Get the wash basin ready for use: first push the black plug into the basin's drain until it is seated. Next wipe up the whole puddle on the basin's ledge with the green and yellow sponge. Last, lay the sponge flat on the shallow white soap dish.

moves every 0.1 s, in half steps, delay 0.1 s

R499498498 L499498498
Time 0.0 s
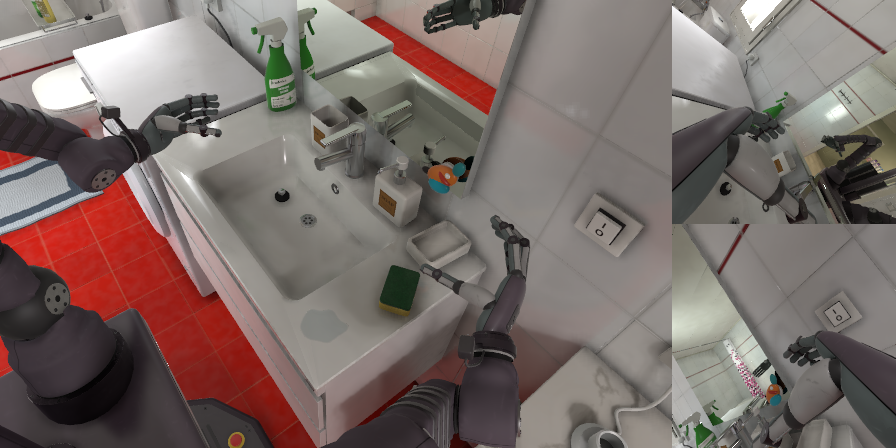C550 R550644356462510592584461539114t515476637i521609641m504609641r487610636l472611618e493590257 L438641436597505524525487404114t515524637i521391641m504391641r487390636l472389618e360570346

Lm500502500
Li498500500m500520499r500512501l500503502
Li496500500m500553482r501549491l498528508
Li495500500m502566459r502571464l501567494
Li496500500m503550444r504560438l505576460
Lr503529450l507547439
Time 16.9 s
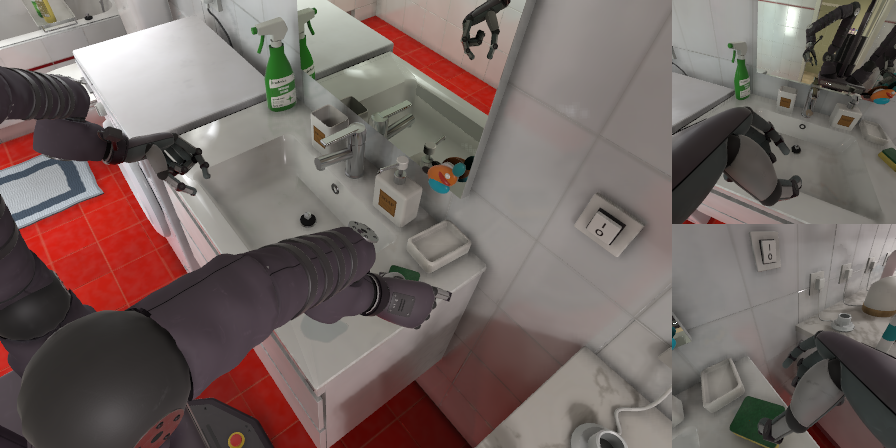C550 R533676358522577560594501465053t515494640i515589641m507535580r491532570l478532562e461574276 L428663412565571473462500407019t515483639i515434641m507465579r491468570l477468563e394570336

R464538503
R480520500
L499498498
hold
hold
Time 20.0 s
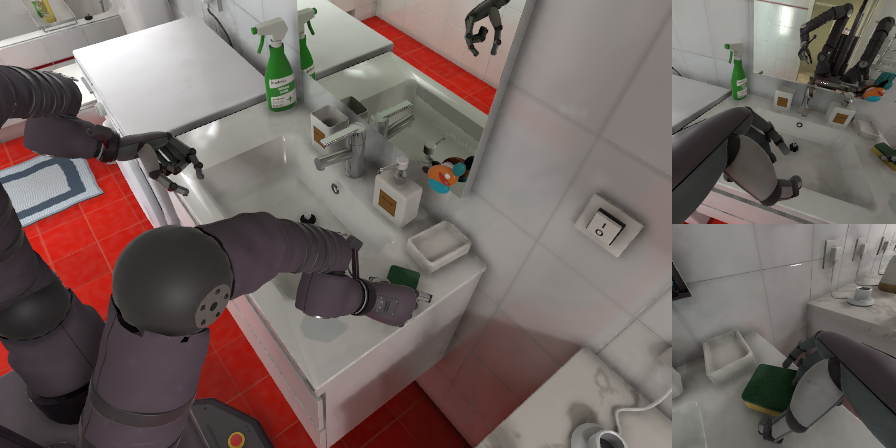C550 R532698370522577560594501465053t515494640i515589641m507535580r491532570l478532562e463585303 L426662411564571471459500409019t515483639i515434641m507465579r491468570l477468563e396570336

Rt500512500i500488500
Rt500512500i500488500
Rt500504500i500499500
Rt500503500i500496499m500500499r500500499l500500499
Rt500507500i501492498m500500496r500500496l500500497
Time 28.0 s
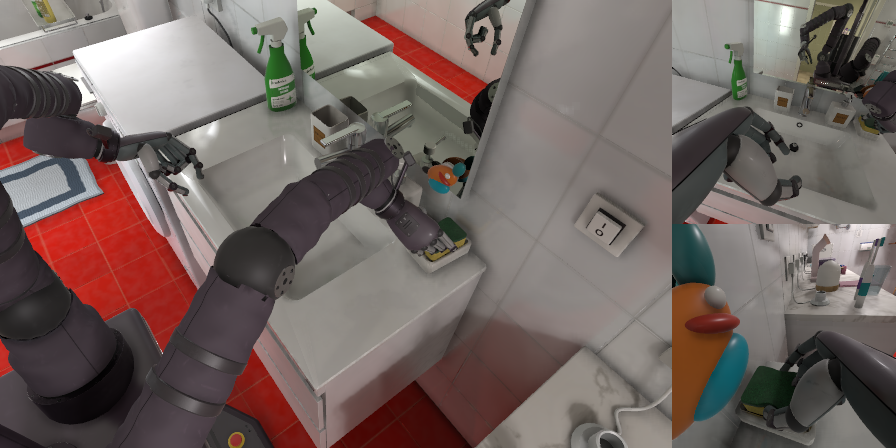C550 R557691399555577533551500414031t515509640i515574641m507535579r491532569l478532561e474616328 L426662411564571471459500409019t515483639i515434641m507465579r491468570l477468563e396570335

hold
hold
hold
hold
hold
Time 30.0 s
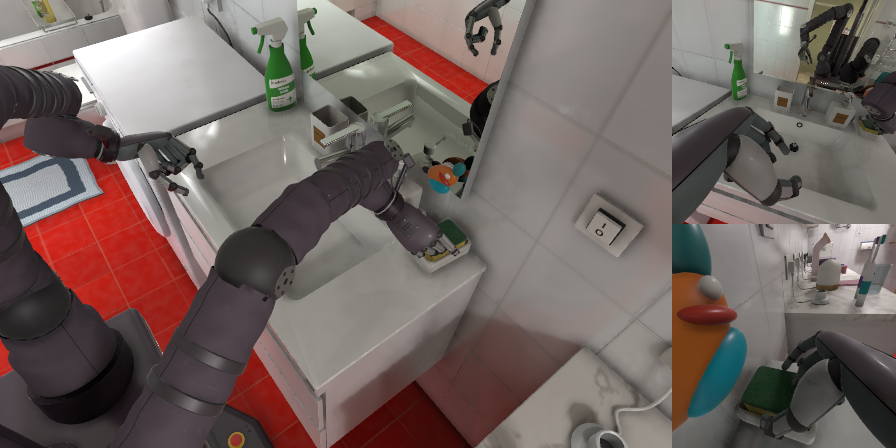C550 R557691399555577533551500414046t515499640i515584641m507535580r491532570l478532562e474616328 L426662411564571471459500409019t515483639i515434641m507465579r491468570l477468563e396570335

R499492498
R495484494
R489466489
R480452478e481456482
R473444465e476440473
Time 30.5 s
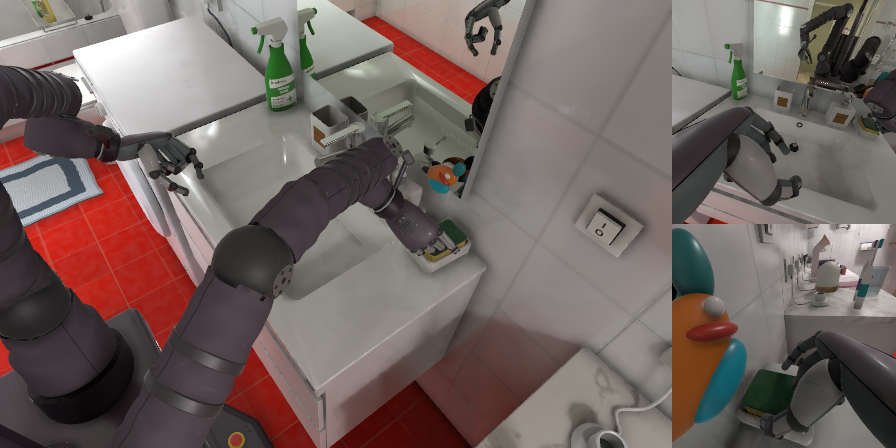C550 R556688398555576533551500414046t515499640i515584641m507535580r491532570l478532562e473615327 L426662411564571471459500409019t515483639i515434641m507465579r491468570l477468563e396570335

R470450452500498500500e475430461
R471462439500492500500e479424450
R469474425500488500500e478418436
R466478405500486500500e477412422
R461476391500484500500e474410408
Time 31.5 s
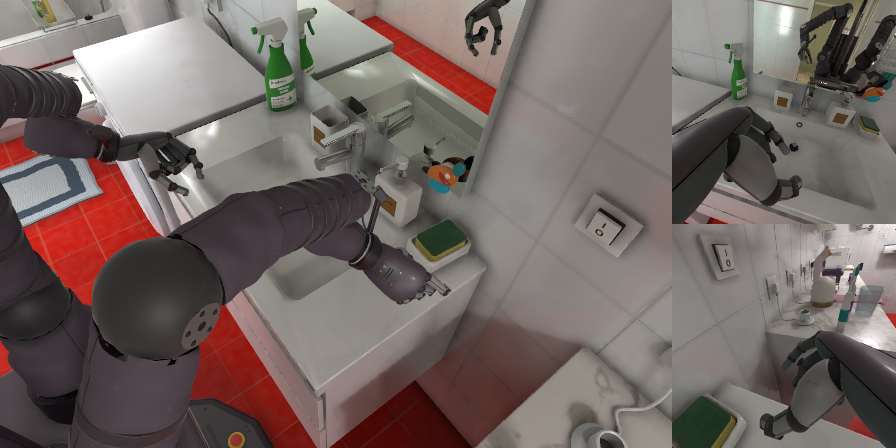C550 R540674362549576543566500425046t515499640i515584641m507535580r491532570l478532562e462581297 L426662411564571471459500409019t515483639i515434641m507465579r491468570l477468563e396570336

R454478376498484501500
R454476376500482500500
R456476375500482500500
R456476375500482500500
R455476378498484501500
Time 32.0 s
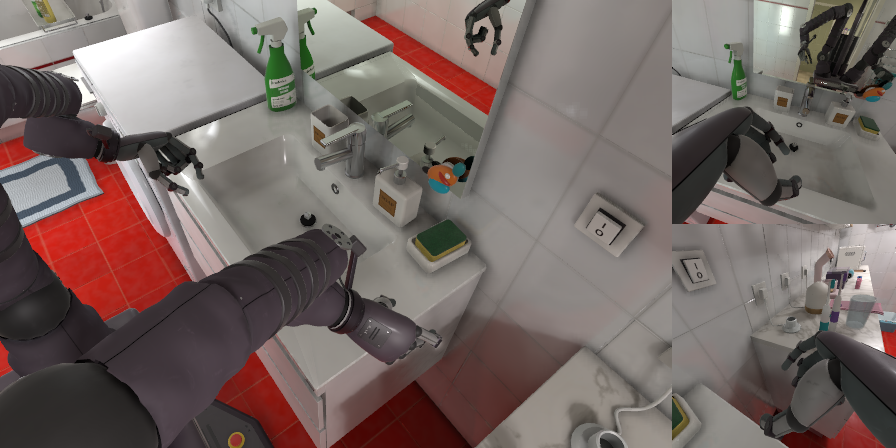C550 R530669336542576549575500434046t515499640i515584641m507535580r491532570l478532562e459572266 L426662411564571471459500409019t515483639i515434641m507465579r491468570l477468563e396570336

R457478379500484500500
R461480391500486500500
R467484409500488500500
R477488437
R487494467497496500500
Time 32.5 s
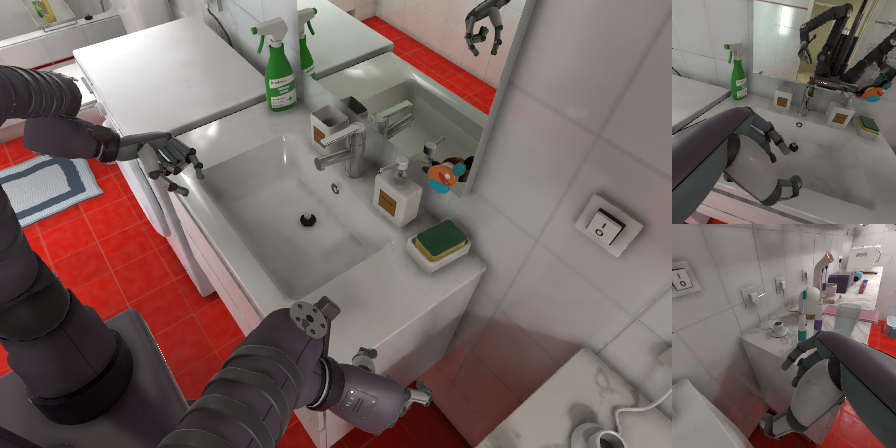C550 R521665313537576553582501443046t515499640i515584641m507535580r491532570l478532562e457577227 L426662410564571471459500409019t515483639i515434641m507465579r491468570l477468563e396570336

hold
hold
R498498501500500500500
hold
hold
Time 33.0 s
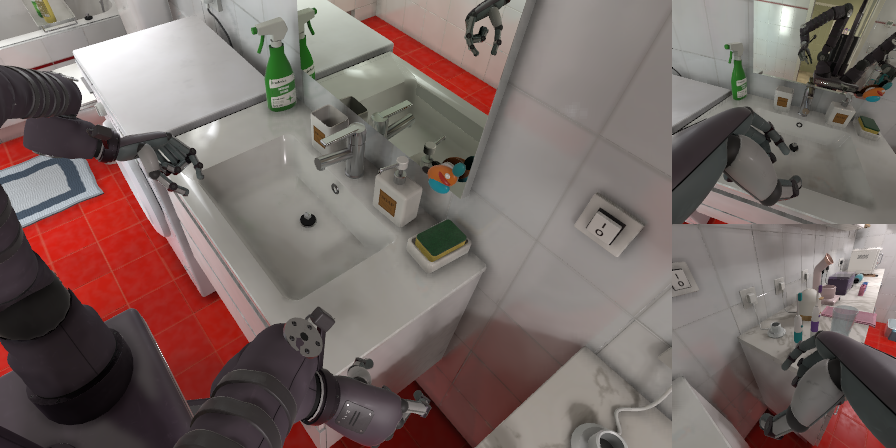C550 R520665310536577553583500444046t515499640i515584641m507535580r491532570l478532562e455580220 L426662411564571471459500409019t515483639i515434641m507465579r491468570l477468563e396570336

hold
hold
hold
hold
hold
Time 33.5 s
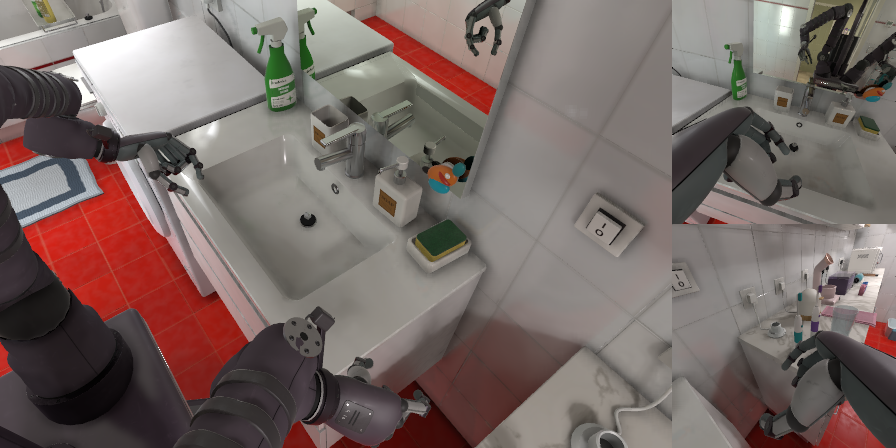C550 R520664311536577553583500444046t515499640i515584641m507535580r491532570l478532562e455580220 L426662411564571471459500409019t515483639i515434641m507465579r491468570l477468563e396570336

hold
hold
hold
hold
hold
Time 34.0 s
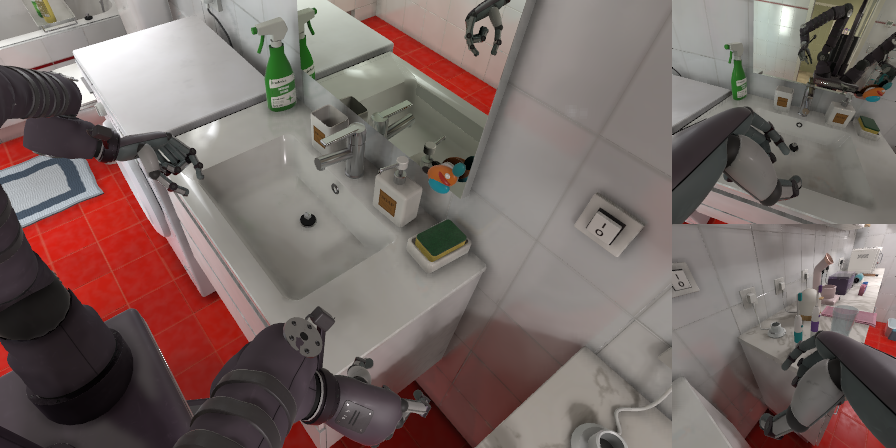C550 R520665311536577553583500444046t515499640i515584641m507535580r491532570l478532562e455580220 L426662411564571471459500409019t515483639i515434641m507465579r491468570l477468563e396570336

hold
hold
hold
hold
hold
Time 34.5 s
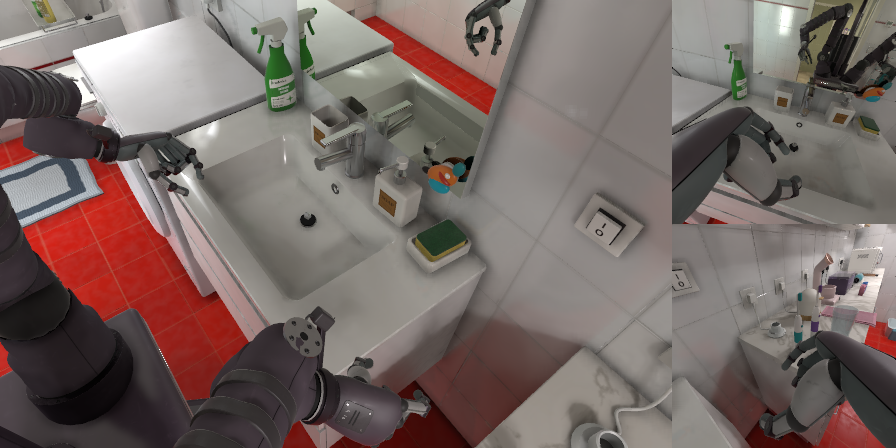C550 R520665311536577553583500444046t515499640i515584641m507535580r491532570l478532562e455580220 L426662411564571471459500409019t515483639i515434641m507465579r491468570l477468563e396570336

hold
hold
hold
hold
hold
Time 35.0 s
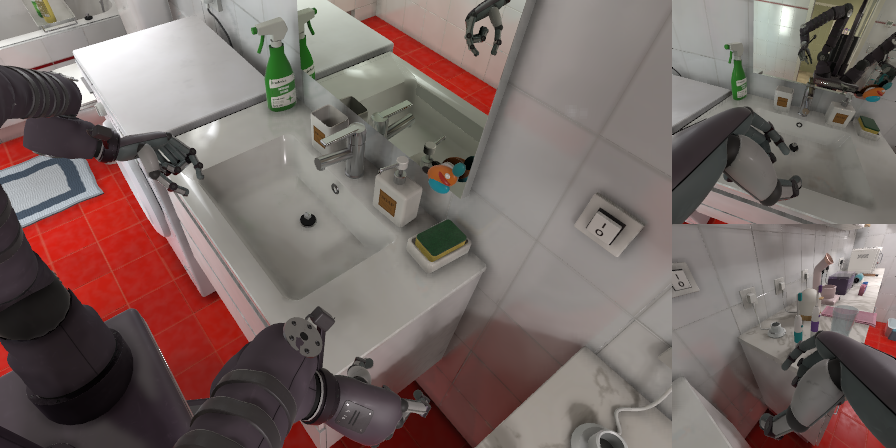C550 R520665311536577553583500444046t515499640i515584641m507535580r491532570l478532562e455580220 L426662411564571471459500409019t515483639i515434641m507465579r491468570l477468563e396570336

done
